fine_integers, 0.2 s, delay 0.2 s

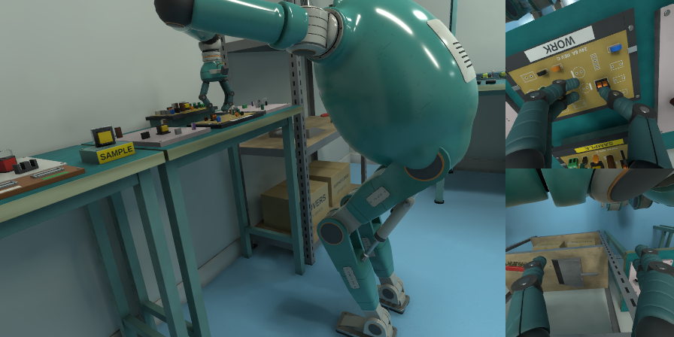R 219 -283 1035, 1 -1 -100, 0 100 -1, 126, tips 0 -75 146, 12 74 147, -12 74 147. L 429 255 852, 1 1 -100, 32 95 1, 29, tips 0 23 145, 12 -23 147, -12 -23 147. Base. Camera -321 1001 949, 62 -73 -29, -78 -61 -12
21941,-28313,103531,10,31341,-93,12610,0,-7489,14559,1152,7364,14674,-1152,7364,14674,42877,25539,85176,5104,30915,216,2864,0,2269,14497,1151,-2284,14666,-1152,-2324,14665,0,0,0

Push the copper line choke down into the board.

22003,-28269,103578,12,31344,-99,12610,0,-7487,14560,1151,7360,14675,-1152,7360,14675,43219,29165,86581,8786,30098,72,3389,0,2631,14590,1151,-2407,14668,-1152,-2405,14615,10,-9,2
